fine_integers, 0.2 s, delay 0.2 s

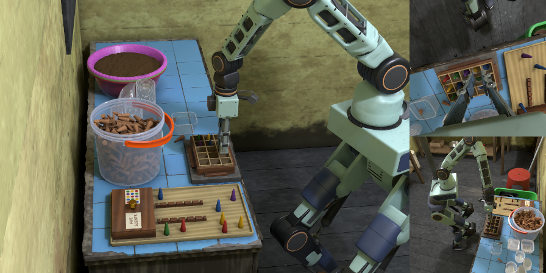R 343 -278 89, 0 0 -100, 37 93 0, 20. Base. Camera 1174 1014 1109, -43 -72 -54, -87 49 3
34298,-27794,8869,-5858,-30861,-51,1995,0,0,0

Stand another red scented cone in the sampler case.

38920,-19531,8890,-5845,-30860,-79,1995,-15,5,0
